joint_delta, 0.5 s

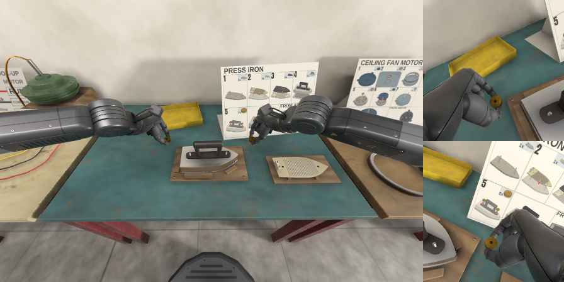R joints 101 55 -90 114 -114 58 -112, 537 -155 92, -2 29 -96, 100 6 0, 10, tips 15 29 124, 15 63 125, 6 45 63, -10 42 56, -22 42 51. L joints 119 55 -112 116 64 -51 83, 535 168 92, 2 -30 -95, -100 -5 0, 9, tips 15 -30 124, 15 -64 125, 6 -45 63, -10 -43 55, -22 -42 51. Torso joints 178. Base. Head 0 37. Camera 165 0 479, 68 0 -73, 0 -100 0

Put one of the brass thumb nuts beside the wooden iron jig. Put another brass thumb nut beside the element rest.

R435518460458442408478490t502513496i502488496m500499500r500500500l501500500 L409514483460409569506491t501487496i502511497m500500500r500500500l500500500
